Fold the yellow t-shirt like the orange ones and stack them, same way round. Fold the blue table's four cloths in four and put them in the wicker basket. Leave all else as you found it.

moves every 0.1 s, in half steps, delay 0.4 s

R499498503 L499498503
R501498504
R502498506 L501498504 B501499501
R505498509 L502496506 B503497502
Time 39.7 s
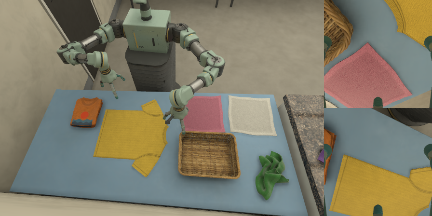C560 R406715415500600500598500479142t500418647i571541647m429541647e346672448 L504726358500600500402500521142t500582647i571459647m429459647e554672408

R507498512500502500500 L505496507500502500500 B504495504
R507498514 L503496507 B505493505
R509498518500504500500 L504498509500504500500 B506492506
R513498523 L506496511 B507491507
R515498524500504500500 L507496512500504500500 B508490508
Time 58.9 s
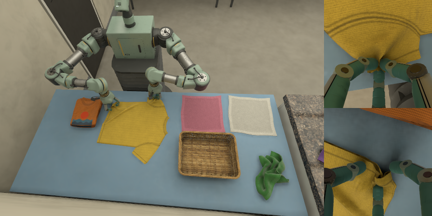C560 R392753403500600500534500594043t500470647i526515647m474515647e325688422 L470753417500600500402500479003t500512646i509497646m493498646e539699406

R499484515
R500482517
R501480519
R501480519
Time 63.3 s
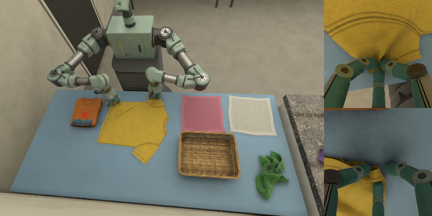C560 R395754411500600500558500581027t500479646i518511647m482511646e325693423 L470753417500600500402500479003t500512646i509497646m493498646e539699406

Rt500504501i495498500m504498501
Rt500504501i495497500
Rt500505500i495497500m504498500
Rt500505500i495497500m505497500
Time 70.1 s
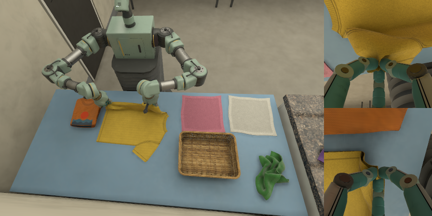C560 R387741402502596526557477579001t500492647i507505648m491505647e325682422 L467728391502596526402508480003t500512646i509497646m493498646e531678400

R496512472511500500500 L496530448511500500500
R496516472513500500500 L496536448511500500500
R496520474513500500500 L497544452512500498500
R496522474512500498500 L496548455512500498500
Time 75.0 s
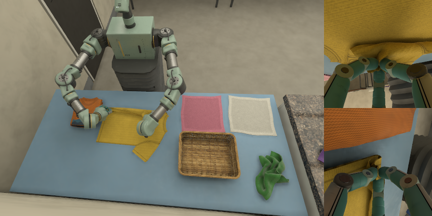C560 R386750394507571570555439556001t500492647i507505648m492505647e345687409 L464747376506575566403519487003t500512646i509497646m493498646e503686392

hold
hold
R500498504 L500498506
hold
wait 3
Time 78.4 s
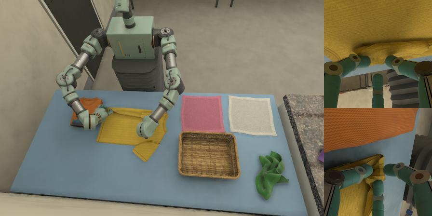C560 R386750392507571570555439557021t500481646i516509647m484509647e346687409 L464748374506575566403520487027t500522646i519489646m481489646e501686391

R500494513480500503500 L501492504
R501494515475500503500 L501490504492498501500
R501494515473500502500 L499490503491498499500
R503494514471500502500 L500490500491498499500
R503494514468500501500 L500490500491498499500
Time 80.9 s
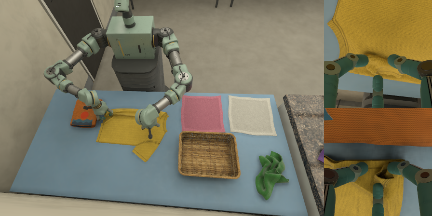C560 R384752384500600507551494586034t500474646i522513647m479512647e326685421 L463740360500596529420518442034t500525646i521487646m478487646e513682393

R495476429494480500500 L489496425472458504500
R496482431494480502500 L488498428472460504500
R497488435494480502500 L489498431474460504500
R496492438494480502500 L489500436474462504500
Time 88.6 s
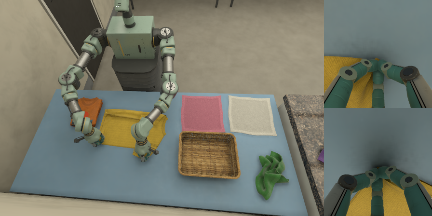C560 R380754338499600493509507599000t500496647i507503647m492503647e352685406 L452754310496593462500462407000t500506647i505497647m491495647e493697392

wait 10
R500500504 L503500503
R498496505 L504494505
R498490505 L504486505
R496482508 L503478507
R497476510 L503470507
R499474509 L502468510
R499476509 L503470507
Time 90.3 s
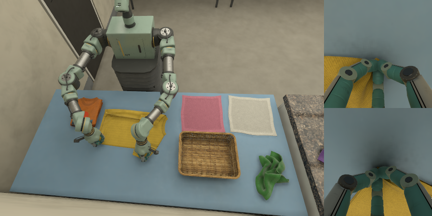C560 R379754338499600493509507599000t500496647i507503647m492503647e352685406 L452754310496593463500463407000t500506647i505497647m491495647e493697392

R498482507 L502476506
L501484504
R500492504 L500490504
hold
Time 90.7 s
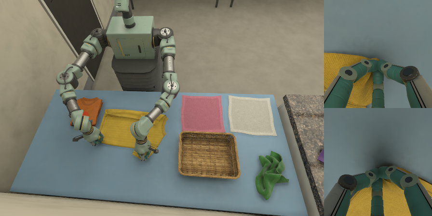C560 R379751339499600493509507599000t500496647i507503647m492503647e351683407 L453750311496593463500463407000t500505647i505497647m491495647e495695392

hold
hold
hold
L501496504
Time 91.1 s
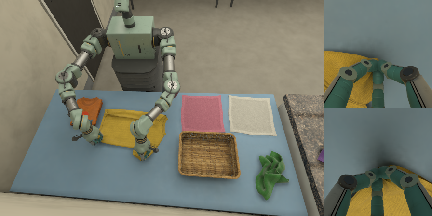C560 R379749339499600493509507599000t500496647i507503647m492503647e350681407 L453748311496593463500463407000t500505647i505497647m491495647e496694392

R501494504498500501500 L503486507
R501492508496500500500 L502476512497500499500
R502488512492500501500 L503464518
R504484516492500501500 L502456523495498498500
R505482519490500502500 L504450528495498498500
R503482520490500502500 L504448533493498498500e532468501
R505482524489500504500 L506448538493500498500e539460502
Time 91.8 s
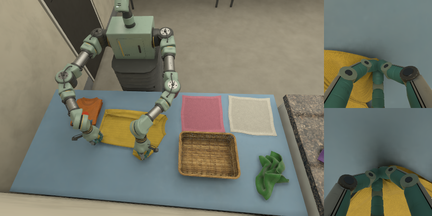C560 R379749339499600493509507599000t500496647i507503647m492503647e349681407 L453746312496593463500463407000t500505647i505497647m491495647e497693392

R504480526487500505500 L506446545493500498500e539460502
R507478531484500504500 L508446555492500496500e543468505
R506476534482500504500 L509446565492498496500
R508476538481500505500 L511448570492498496500
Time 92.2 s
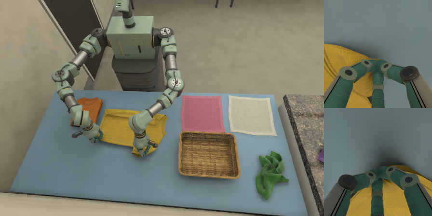C560 R379747341498599487509513599000t500496647i507503647m492503647e345680410 L453740315498592460500460408000t500505647i505497647m491495647e502690392

R506480538481500505500 L513454574490498497500
R507486542481500505500 L512464579490500497500e548466514
R507490542479500506500 L513474581490500495500e546468515
R505492543479500508500 L512482583490500495500e542472514
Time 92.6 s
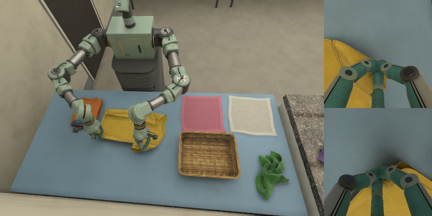C560 R380744345495598480509521597000t500496647i507503647m492503647e339678412 L454732323499590456500456410000t500505647i505497647m491495647e510683393

R505496543478500508500 L511488581490500495500e537478514
R507500542478500508500 L511500581488498496500e528474513
R507504540475500507500 L511508581488498496500e521474511
R506508538475500507500 L512520579488498496500e519474510
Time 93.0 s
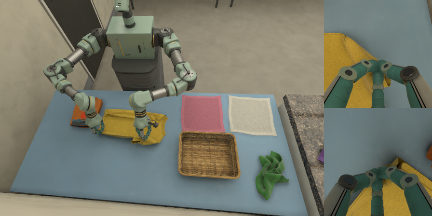C560 R381741350493595470508530595000t500496647i507503647m492503647e333676416 L456726333501587451500451413000t500505647i505497647m491495647e519678395

R504510535477500507500 L512526577488500496500e514478508
R506512532479500508500 L512532572490500495500e506480504
R507514529481500507500 L510536567490500497500e496484501
R505512526483500506500 L509540559492498496500e489482498
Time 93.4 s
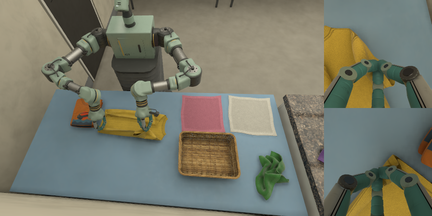C560 R382741357488590457506544590000t500496647i507503647m492503647e330676418 L458725347503583445499445417000t500505647i505497647m491495647e524674397

R505512524486500503500 L507540553e486484497
R503512520488500502500e509496495 L507540547495500498500e485494495
R503512518491500504500e514478491 L506534538e483502496
Re515472490 L504524526497500499500
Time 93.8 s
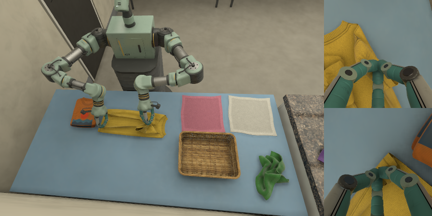C560 R383743362484583447504555584000t500496647i507503647m492503647e329677419 L460729358505579439498439420000t500505647i505497647m491495647e526670398

hold
hold
L501500504
hold
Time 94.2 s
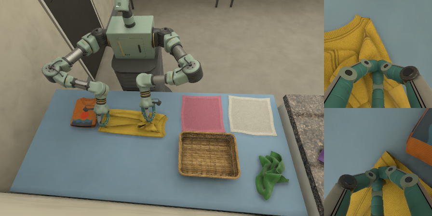C560 R383745365483579441503561579000t500496647i507503647m492503647e329677419 L461736365506577437498437423000t500505647i505497647m491495647e524668398

hold
hold
hold
R503496501 L500496500
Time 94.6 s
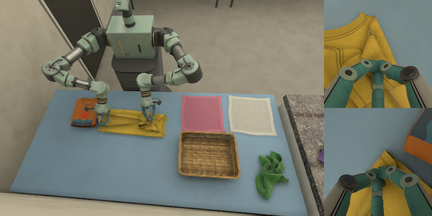C560 R383746365482578440503562579000t500496647i507503647m492503647e331674418 L461738367506577437498437423000t500505647i505497647m491495647e523668397

hold
hold
R500496500
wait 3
R500498504 L501500504
R500502506 L500506506
R501506508 L500514513502500499500
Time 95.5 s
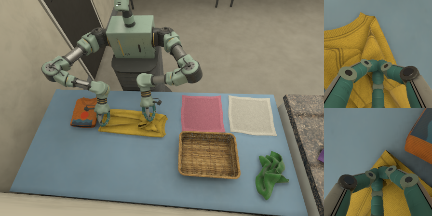C560 R383746365482578440503561579000t500496647i507503647m492503647e331674418 L462738367506577437498437423000t500505647i505497647m491495647e523668397

R500510511502500499500 L500524517504500499500
R500514513 L501532519506500498500e492514495
R501516515504502499500 L503536518506500498500e492514495
R501518515504502500500 L503538518507500497500e492514495
R502516512e507506495 L504534516e492514495
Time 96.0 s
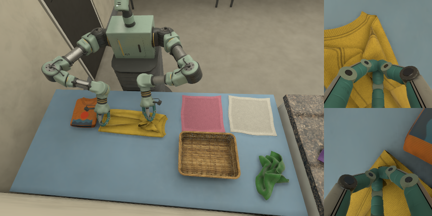C560 R383746366482578440503561579000t500496647i507503647m492503647e331675418 L462739368507577437498437422000t500505647i505497647m491495647e523668397

R501514508503500501500e507504495 L502530512506500500500
R502508506 L501520508
hold
hold
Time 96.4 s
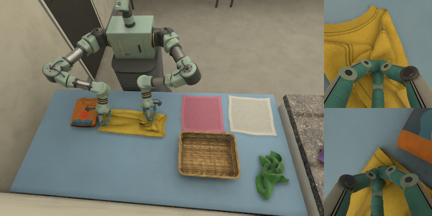C560 R383749367482579442504560580000t500496647i507503647m492503647e331676418 L462745370508579440497440420000t500505647i505497647m491495647e521670397

hold
hold
R501498502502500499500i461478461
Rt500527479i465481467m535482467 Lt500472479i468519467m535520468
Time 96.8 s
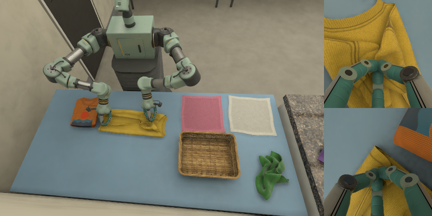C560 R384751368482580442503559581000t500496647i507503647m492503647e332677417 L462749371508581441497441419000t500505647i505497647m491495647e521672396

R501498502504500499500t500508491i483491486m517492486 L503496501503500501500t500490491i486509486m518510486
R499498503504500499500t500487499i506504498m495505498 L503496501504500500500t500511498i508496497m496498497
R499496503506500498500t500483500i513509500m488509500 L503496501507500502500t500517500i515491500m489494500
R501494502507500497500t500482502i515511501m486512501 L501496502507500502500t500519501i517489502m488492501
R501494502507500495500t500490502i511508502m489508502 L501494502507500502500t500511501i512492502
R501494502509498495500i504503501 L501494504507500502500t500503500i505497501m496497501
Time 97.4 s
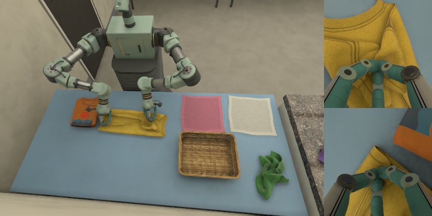C560 R384751368482580443504558581000t500495646i507502646m492502646e331677417 L462749371507581442497442419000t500507646i505497646m490495646e521673396

R501494502509500495500m497502501 L501492504508500504500t500499500i501500500
R501494504509498496500i499499500 L501492504510500503500i499501500m501500500
R501492504509500496500 L501490504510500503500
R500488506509500496500 L501488504510500503500
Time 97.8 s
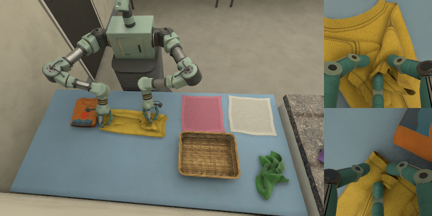C560 R384751368483582446504555583029t500477647i520512646m481511646e331676418 L462749371507583445497445417031t500524646i520488646m480489646e522673397

R501484508509500496500 L502484506510500503500
R500478513509500496500 L502478510510500503500
R501474515509498496500t500500499m501500500 L503472514508500504500
R500468517509500496500m501499500 L504468518507500502500
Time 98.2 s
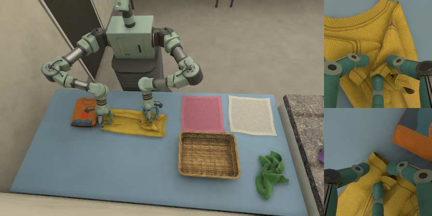C560 R384750369486586451505551586031t500477647i520512647m479512646e329676419 L462748372506586449498450414031t500523646i520488646m480488647e524672397

R501466519507500495500 L504466518507500502500
R501466519507500497500m501499500 L504468518
R502470516 L504472516505500502500
R502478512504500499500 L502480512
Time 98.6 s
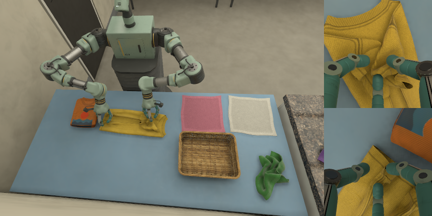C560 R384747370488589455506546589031t500477647i520512647m479512647e328674420 L463745373504589454499454411031t500523646i520489646m480488647e527671398

hold
hold
hold
hold
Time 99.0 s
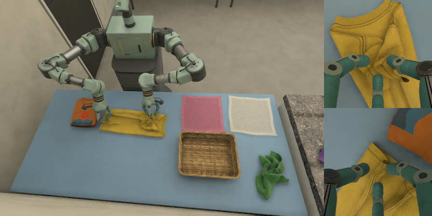C560 R384743373489590458507542590030t500477646i520512647m480512647e327671421 L463740376504590457499457410031t500523646i520489646m480488647e528668400

L498496490506502500500t500502500i502499500m498499500
L498492477511504500500
L496490465518504502500
L495490457521506505500
L492492452526506505500
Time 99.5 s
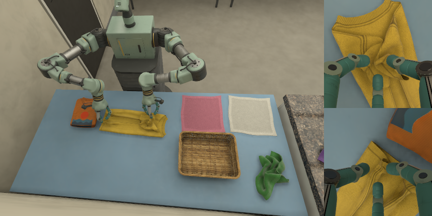C560 R384742373490591459507542591030t500477646i520512647m480511647e327670421 L463739376503590457499457410031t500523646i520489646m480488647e529667400

L491494448527508505500
L487496443529508502500
L480500441530508501500
L471504440530506500500
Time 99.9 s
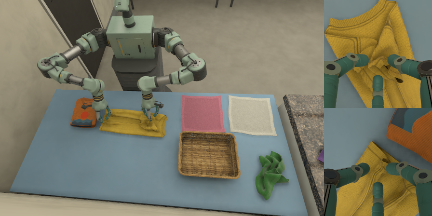C560 R384742373490591459507542591030t500477646i520512647m480511647e327670421 L463738371501594466497466406035t500525647i522488646m478487647e530667400

L463510441530504500500
L458516452529504498500
L459524464525504499500
L464536479516504498500
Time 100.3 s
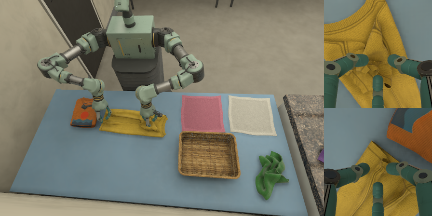C560 R384742373490591459507542591030t500477646i520512647m480511647e327670421 L461738363499598480494480402035t500525647i522488646m478487647e526668399

L471546492508502499500
R501496502 L481542507
L489528521
L496512542
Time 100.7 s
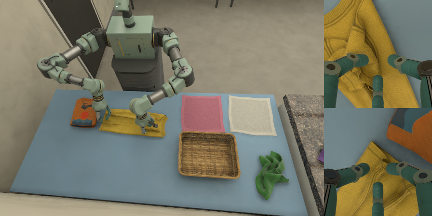C560 R384742373490591459507542591030t500477646i520512647m480511647e327670421 L454742355500600498491498400035t500525647i522488646m478487647e514670394

L504504561
L506500573
L507498574
L506496573
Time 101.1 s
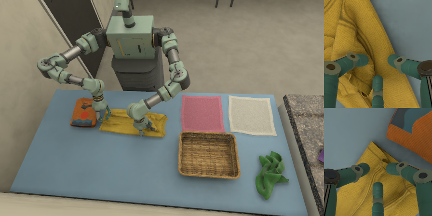C560 R384742373490591459507542591030t500477646i520512647m480511647e327670421 L450748355501600500491500400035t500525647i522488646m478487647e508675393

L507494570
L509494569
L510492567
L509492559
